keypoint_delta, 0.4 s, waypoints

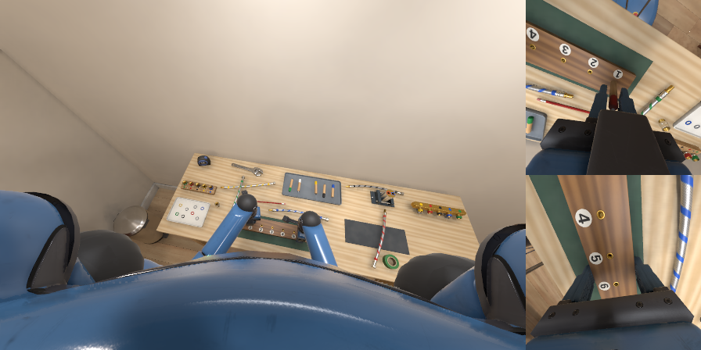R 183 900 188, 0 100 0, 19 0 98, 70. L -59 845 236, 0 100 0, -100 0 -7, 24. Base. Camera 920, 0 86 50, 100 0 0

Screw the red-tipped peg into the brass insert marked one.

R500503500504501511498501488 L500499500519501468482501534 B500500500
